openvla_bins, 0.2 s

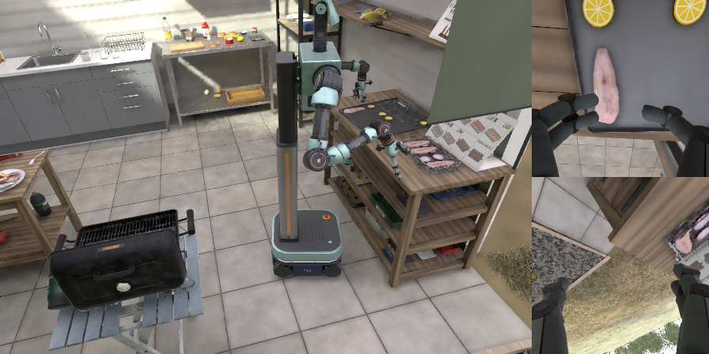R 642 -60 1578, 62 65 44, 47 -76 45, 126, tips 0 -75 146, 12 74 147, -12 74 147. L 649 -531 2350, 6 81 58, 24 56 -79, 48, tips 0 33 129, 12 -32 131, -12 -32 131. Base. Camera 1870, -6 -81 -58

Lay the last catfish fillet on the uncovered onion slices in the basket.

128 128 128 128 128 128 255 128 128 128 128 128 128 128 128 128 123 132 137 128 126 127 99 128 129 129 128 128 128 128 128 128 128 128 128
